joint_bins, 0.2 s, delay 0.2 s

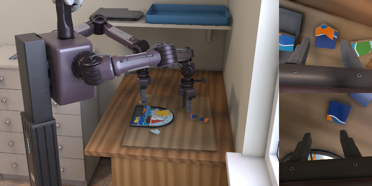R joints 102 27 -118 70 -73 18 -32, 589 -210 62, -1 0 -100, -26 -96 0, 51. L joints 102 16 -113 90 -70 12 135, 495 51 51, 0 0 -100, 46 89 0, 55. Torso joints 670. Base. Camera -543 -1526 883, 50 77 -39, 84 -54 0

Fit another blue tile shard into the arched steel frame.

124 126 128 117 128 131 132 119 128 128 128 128 128 128 128 127 128 128 128 128
